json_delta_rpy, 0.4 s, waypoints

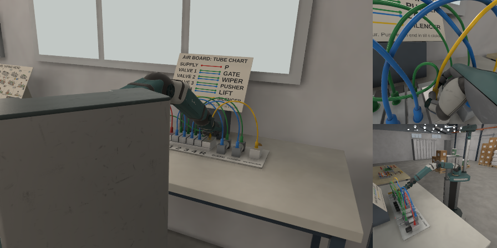R 448 -744 64, 60 -19 -78, -22 -97 7, 1, tips 21 35 106, 18 58 108, 7 45 63. Base. Camera -486 118 502, 76 -58 -29, -60 -80 4

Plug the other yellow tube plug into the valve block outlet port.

{"arm": {"position": {"x": -1.2, "y": 1.8, "z": -2.1}, "rotation": {"roll": 0.3, "pitch": 1.0, "yaw": 0.5}, "grip": 0.00, "thumb": {"thumb_x": -0.6, "thumb_y": 17.0, "thumb_z": -10.3}, "index": {"index_x": 4.1, "index_y": -16.9, "index_z": -12.6}, "middle": {"middle_x": 0.0, "middle_y": 0.0, "middle_z": -0.1}}, "base": {"forward": -0.3, "left": 0.0, "turn_left": 0.1}}
